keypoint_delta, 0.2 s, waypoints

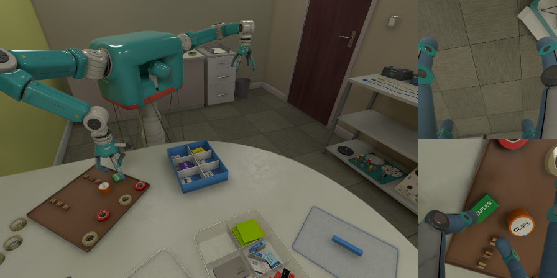R -375 564 632, 0 100 0, -73 0 -69, 32, tips 0 -23 123, 92 0 112, 0 22 122, -94 0 111. L 205 369 1311, 0 100 0, -57 0 -82, 126, tips 0 73 123, 73 0 123, 0 -73 123, -73 0 123. Base. Camera 645, 0 56 83, 100 0 0

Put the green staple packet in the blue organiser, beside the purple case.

R503527498497500497504500504t500499501i502500498m500502501r498500498 L500500500 B500500500
